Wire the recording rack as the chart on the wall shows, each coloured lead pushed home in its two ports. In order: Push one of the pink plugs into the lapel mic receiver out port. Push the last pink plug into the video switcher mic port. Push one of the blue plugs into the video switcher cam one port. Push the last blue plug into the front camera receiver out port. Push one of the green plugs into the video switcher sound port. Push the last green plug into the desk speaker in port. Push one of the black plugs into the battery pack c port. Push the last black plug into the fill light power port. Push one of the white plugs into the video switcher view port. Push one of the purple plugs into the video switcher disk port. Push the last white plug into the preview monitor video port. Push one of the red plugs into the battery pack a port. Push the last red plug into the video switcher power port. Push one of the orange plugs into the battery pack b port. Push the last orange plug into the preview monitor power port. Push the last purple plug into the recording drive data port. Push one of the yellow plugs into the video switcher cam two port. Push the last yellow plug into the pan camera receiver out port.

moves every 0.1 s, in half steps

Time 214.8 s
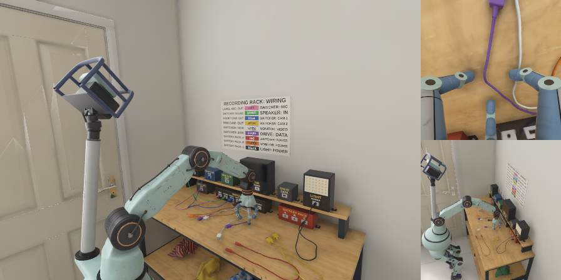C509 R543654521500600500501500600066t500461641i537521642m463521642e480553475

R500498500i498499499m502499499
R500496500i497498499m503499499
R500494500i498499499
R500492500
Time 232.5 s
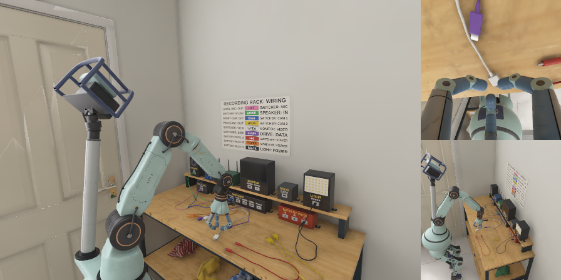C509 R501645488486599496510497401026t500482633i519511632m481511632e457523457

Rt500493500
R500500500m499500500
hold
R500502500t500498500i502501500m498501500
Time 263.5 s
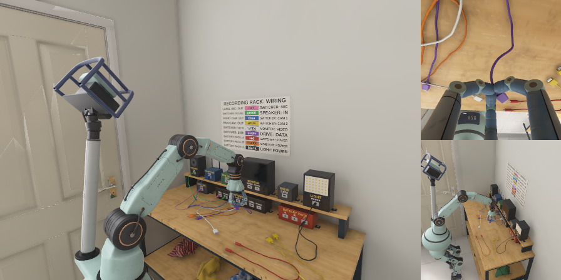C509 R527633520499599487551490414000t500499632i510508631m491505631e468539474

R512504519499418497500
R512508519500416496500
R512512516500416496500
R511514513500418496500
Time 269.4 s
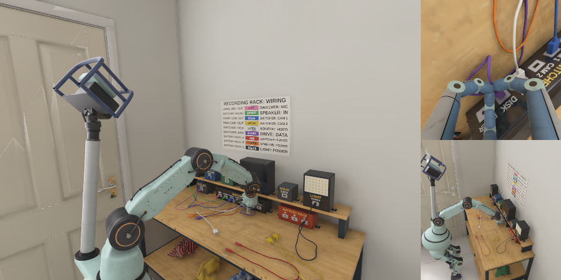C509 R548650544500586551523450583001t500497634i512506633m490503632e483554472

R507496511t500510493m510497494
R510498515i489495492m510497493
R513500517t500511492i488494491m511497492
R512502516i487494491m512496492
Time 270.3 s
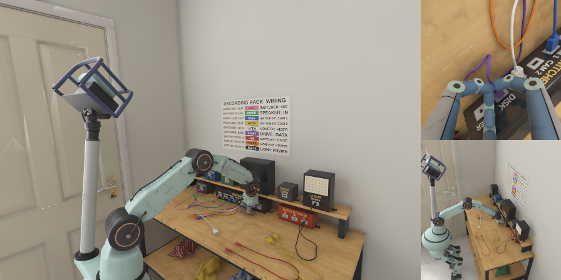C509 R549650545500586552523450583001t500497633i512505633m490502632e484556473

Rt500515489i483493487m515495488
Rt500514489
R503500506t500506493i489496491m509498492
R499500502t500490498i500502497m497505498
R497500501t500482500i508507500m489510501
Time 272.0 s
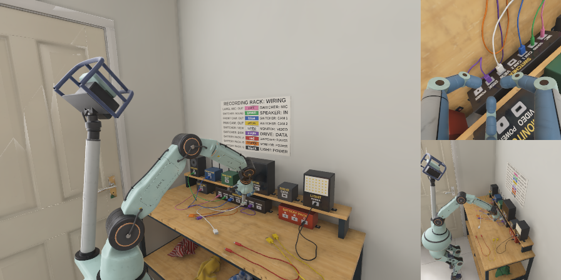C509 R540627536500585552523449583035t500475633i522513633m478514633e472536464

hold
hold
R500500500
hold
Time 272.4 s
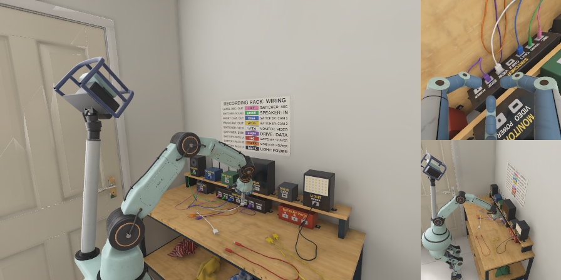C509 R539626535500586552523450583034t500475633i522513633m478512633e471535463

hold
R500498500
hold
hold
hold
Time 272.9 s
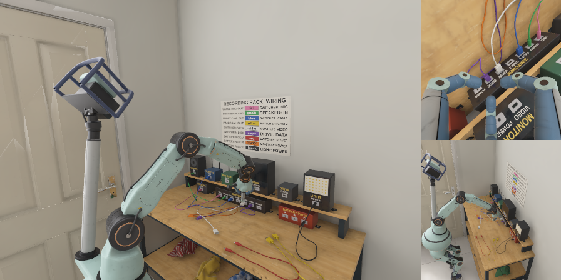C509 R539625535500586552523450583034t500475633i522513633m479512633e471535463

R473500475498514499500
R446500449494530499500
R438496444487548499500
R443498451481564501500
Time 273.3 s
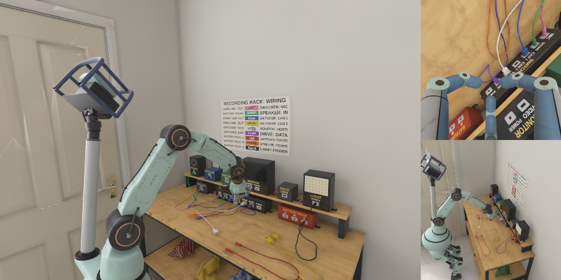C509 R531625527511588546540453579034t500475633i522513633m479512633e460526458

R449500460480570503500
R455498465481570505500
R458498469482570508500
R460500468481574510500
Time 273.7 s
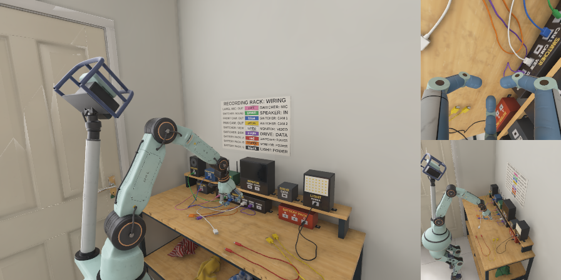C509 R520625518526594524578465553034t500475633i522513633m479512633e449519456

R462500469482576511500
R460502468483578513500
R459506467484580516500
R460514466486582520500
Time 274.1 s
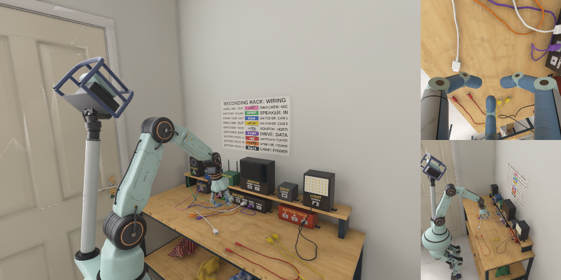C509 R511626510523597498597477503034t500475633i522513633m479512633e446519457

R458522465490582522500
R459532463494582522500
R461540464497578521500
R463552463501566519500
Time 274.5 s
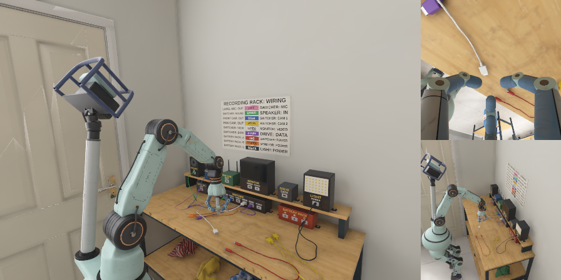C509 R502633502501599486584491446034t500475633i522513633m479512633e450521460

R468560468501552514500
R481554480501526507500
R491544492
R497524498
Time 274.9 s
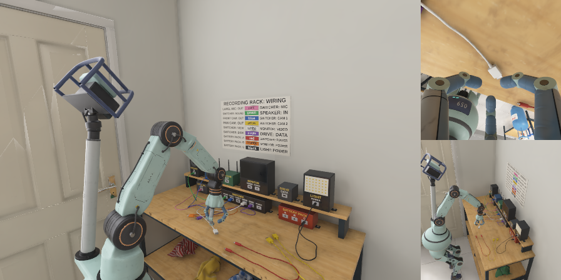C509 R497644497491599488569497427034t500475633i522513633m479512633e454524462

R500506500500500500500
hold
hold
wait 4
R497512510500502500500t500498500i502501500m498501500
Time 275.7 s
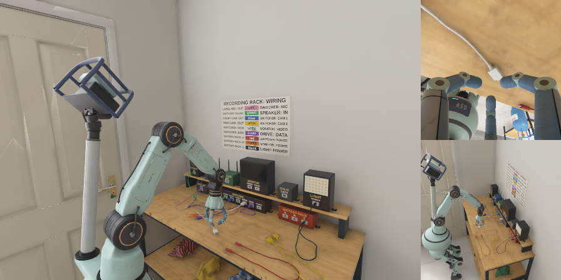C509 R497645497491599488569497427034t500475633i522513633m479512633e454524462

R494524519500504500500
R493532521i501501500
R494532515500502500500
R496530507
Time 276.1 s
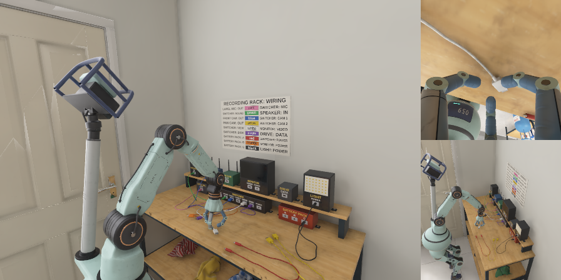C509 R495652501491599487567497426038t500473633i523514633m477513633e457528466

R499524502
R500520500
R500518500
hold
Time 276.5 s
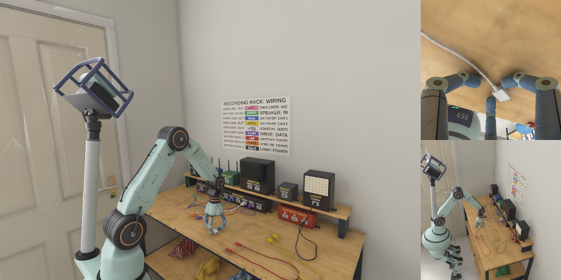C509 R495656501491599488567497426037t500473633i523514632m477513633e459530468

Ri501500501
hold
hold
Rt500505500i497498502m505497500
hold
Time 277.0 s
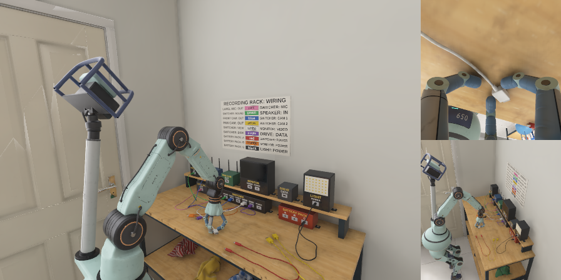C509 R495656501491599488567497426034t500475633i522513632m479512633e459530468

Rt500505500i497498501
Rt500503500i497498501m505497500
Rt500503500i497498501m505497500
Rt500503500i497498501m505497500
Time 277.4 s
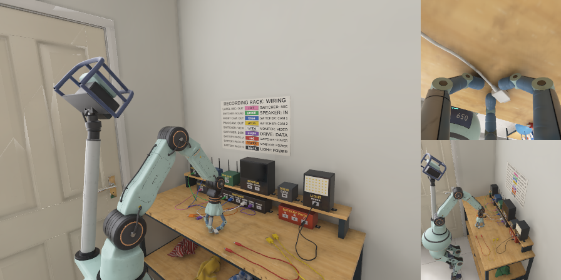C509 R495656501491599488567497426025t500480633i519511632m483509633e459530468

Rt500504500i501500501m500500499
Rt500504500
Rt500504500
Rt500504500
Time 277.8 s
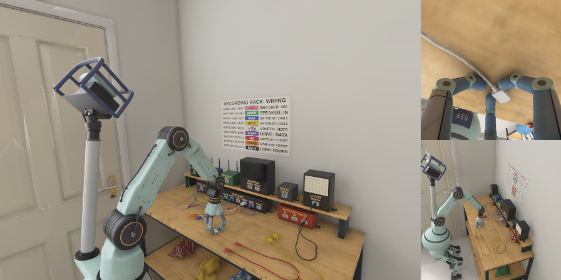C509 R495656501491599488567497426022t500485633i519511632m483509633e459530468

Rt500504500
Rt500504500
Rt500504500
Rt500504500
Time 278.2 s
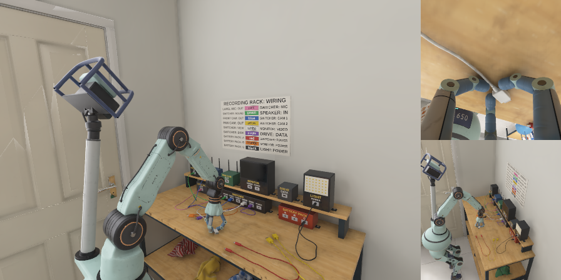C509 R495656501491599488567497426019t500490633i519511632m483509632e459530468

Rt500505500
Rt500505500
Rt500505500
Rt500505500
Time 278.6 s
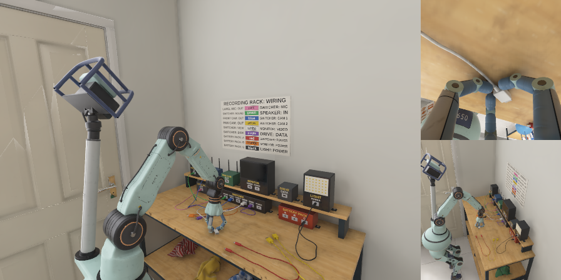C509 R495656501491599488567497426015t500496633i519511632m483509632e459530468

Rt500501499m501500499
Rt500503498i496498499m505498498
Rt500505496i492495497m509495496
Rt500507494i489493494m511494493
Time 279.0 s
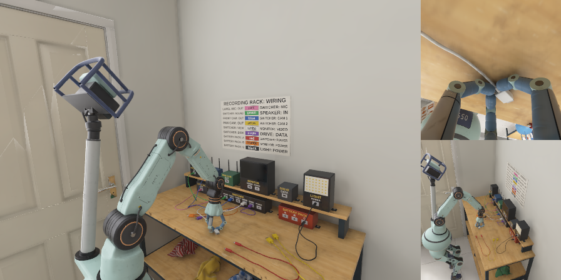C509 R495657501491599488567497426005t500500631i515509630m488507630e459530468

Rt500505497i493495496m508496496
Rt500505497i494496497m506497497
R500496500t500504499i496497498m503498499
R500486500t500504498i495497498m504498498
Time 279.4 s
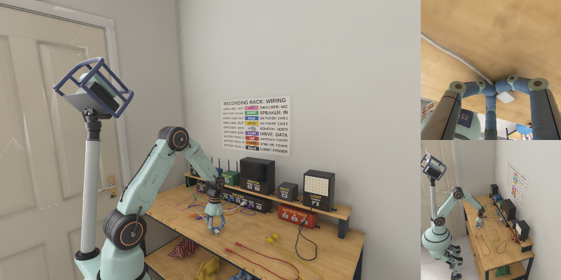C509 R495656501491599488567497426004t500501631i514509631m489506630e459530468

R500476500
R501468498t500503498i496497498m503498498
R502462497501494498500t500502499i497498499m502499500
R500450496500480496500
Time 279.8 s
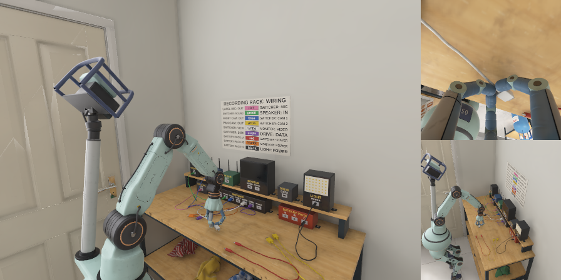C509 R495648500493599488570497428004t500500632i515509631m489506631e456526465

R499444493499464493500
R501442489500450491500
R501440487500442491500t500503498m503498498
R501438487500442488500
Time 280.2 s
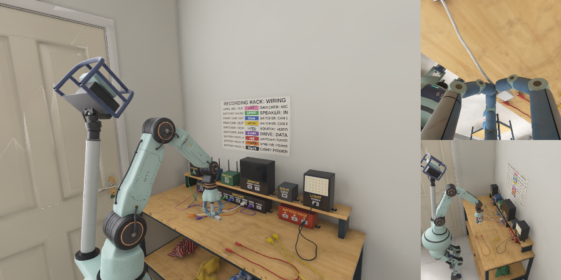C509 R496635498505599488591491460004t500500632i515509632m489506631e447519458

R501440487500442488500
R501442487501444489500
R500456488499456493500
R500480496
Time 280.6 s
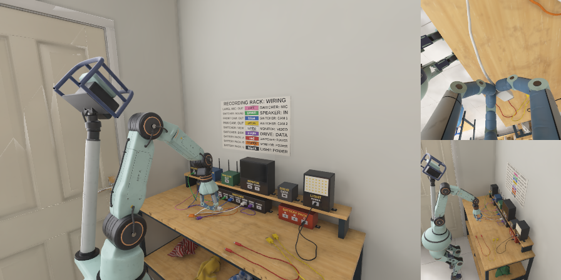C509 R496624495515599492599484495004t500501632i515509632m489506631e438514448

R502496501498496499500
hold
hold
R494474483500484496500
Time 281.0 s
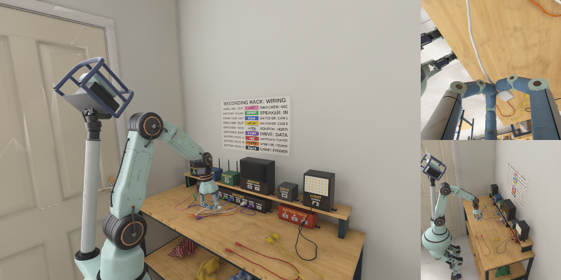C509 R496623495516598492599484497004t500501632i515509632m489506631e437514448

R489446466499464493500
R486426453500452491500
R485416445499444490500
R486410444498440487500
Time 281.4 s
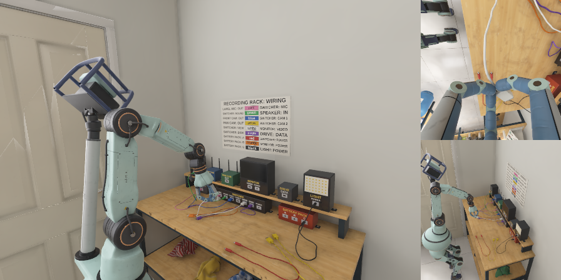C509 R493606485525597500591476535004t500501632i515509632m489506631e423509433

R491412451497440489500
R517434487497442494500
R549460528497444498500
R566494558496444502500
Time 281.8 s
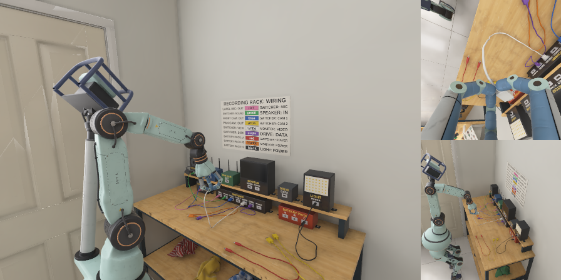C509 R499594485527596511566474570004t500501632i515509632m489506631e414509427

R569522574495446504500
R568534578495446504500
R566538579498448503500
R563540580498464503500
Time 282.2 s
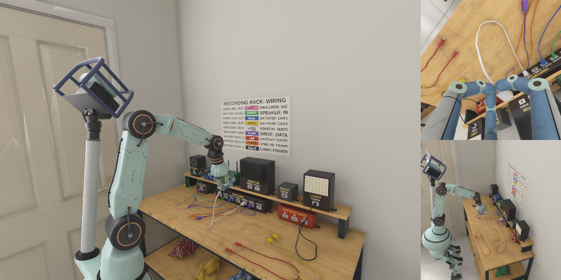C509 R514601502518597516535479591004t500501632i515509632m489506631e434511442

R560542580497484501500
R557546581497500498500
R556548583497508498500
R555548584497510498500
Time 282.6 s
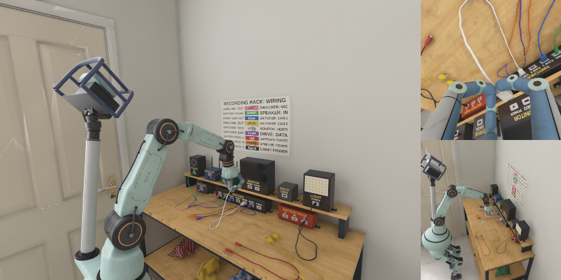C509 R527611520517598512535482592004t500501632i515509632m489506631e451520457

R555546582497508498500
R555542577497508498500
R552534571497506498500
R544524557
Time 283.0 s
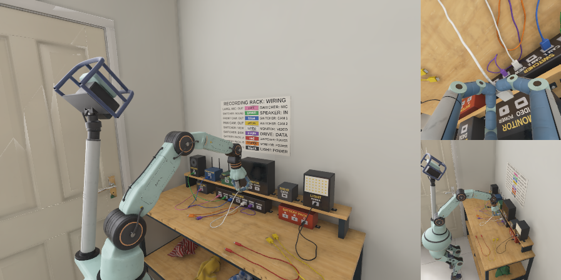C509 R538619536518598508539486591004t500501632i515509632m489506631e464535472

R534516542
R518508524
hold
hold
